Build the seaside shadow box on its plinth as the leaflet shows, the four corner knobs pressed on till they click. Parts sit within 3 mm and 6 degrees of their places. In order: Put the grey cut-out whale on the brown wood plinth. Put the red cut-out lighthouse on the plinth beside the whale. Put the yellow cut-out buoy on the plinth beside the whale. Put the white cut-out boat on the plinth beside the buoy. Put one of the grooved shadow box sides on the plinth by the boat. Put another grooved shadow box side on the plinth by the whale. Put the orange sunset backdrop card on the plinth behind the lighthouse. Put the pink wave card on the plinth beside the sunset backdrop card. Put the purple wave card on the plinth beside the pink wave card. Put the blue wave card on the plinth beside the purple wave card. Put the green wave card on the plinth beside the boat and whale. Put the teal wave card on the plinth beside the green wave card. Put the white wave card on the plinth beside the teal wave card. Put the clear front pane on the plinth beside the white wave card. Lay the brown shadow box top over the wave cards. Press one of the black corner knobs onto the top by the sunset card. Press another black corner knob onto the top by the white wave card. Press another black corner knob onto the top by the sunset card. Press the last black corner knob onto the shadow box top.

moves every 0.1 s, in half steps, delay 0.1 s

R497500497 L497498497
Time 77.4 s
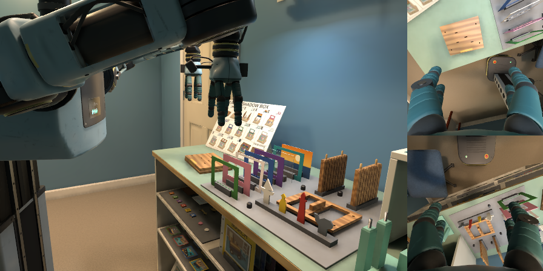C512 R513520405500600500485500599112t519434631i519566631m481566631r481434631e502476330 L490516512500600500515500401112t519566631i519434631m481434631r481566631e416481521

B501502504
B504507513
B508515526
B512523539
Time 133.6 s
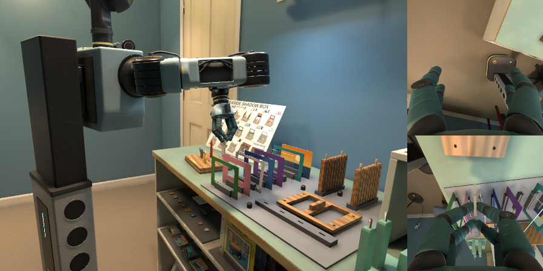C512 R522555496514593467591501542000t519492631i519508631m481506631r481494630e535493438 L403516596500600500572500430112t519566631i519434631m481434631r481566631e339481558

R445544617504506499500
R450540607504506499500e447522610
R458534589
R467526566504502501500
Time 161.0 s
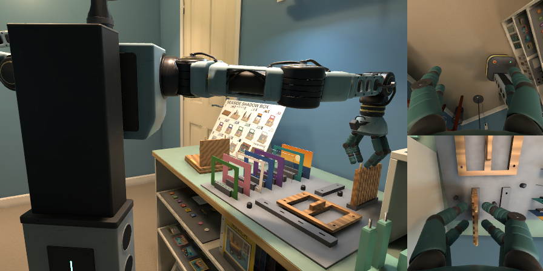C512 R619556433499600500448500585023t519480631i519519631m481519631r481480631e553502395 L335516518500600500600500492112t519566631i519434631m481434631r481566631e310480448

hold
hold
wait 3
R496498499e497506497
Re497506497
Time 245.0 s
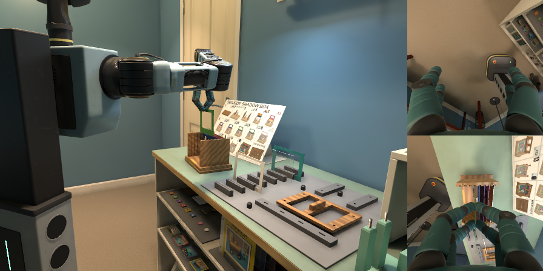C512 R500531540502600495593500537000t519494630i519507631m481507630r481494631e511495469 L329516555500600500594500466112t519566631i519434631m481434631r481566631e286481494

R499512504
R498514500502500500500
R499514496504500501500
R502514491505500503500
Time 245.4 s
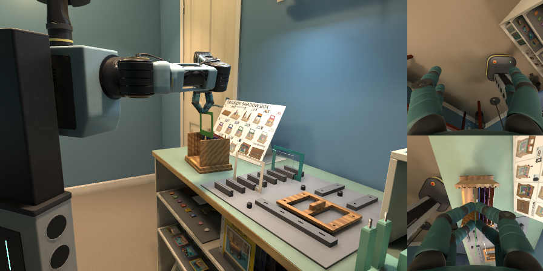C512 R500534541502600496593500537000t519494630i519507631m481507630r481494631e510497470 L329516555501600500594500466112t519566631i519434631m481434631r481566631e286481494

R503510489507500502500
R503508489505500503500
R504504491505500503500
hold
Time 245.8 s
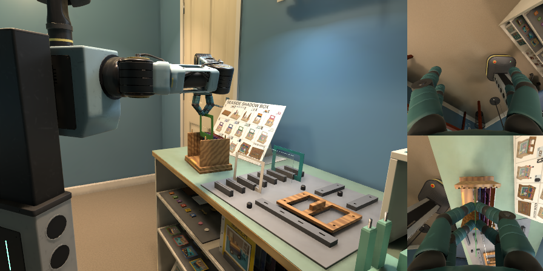C512 R500536540501600499593500537000t519494630i519507631m481507630r481494631e513498467 L329516555501600500594500466112t519566631i519434631m481434631r481566631e286481494

hold
hold
R501506498
R501516496
R500532494502500500500
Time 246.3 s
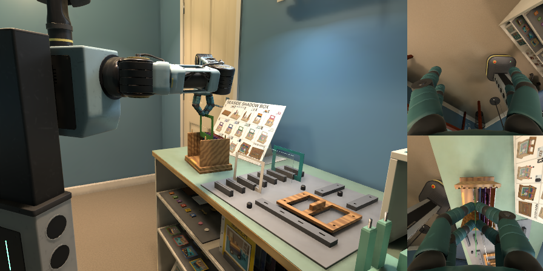C512 R500537540500600499593500537000t519494630i519507631m481507630r481494631e513499466 L329516555500600500594500466112t519566631i519434631m481434631r481566631e286481494

R502548493502500501500
R502566493e509522485
R501578496
R499574496
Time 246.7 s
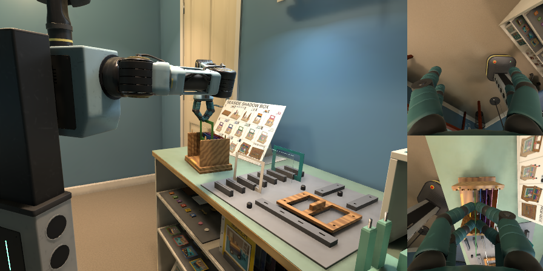C512 R500546539500600500593500537000t519494630i519507631m481507630r481494631e514503464 L329516555501600500594500466112t519566631i519434631m481434631r481566631e286481494

R500562498
R501544498
R501528498
hold
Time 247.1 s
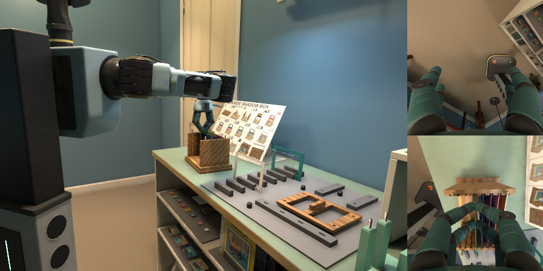C512 R500556539499600500593501537000t519494630i519507631m481507630r481494631e514506464 L329516555500600500594500466112t519566631i519434631m481434631r481566631e287481494

hold
hold
Rt500507497i500488495m500488494r500513493
hold
Rt500505498i500491496m500491496r500510495
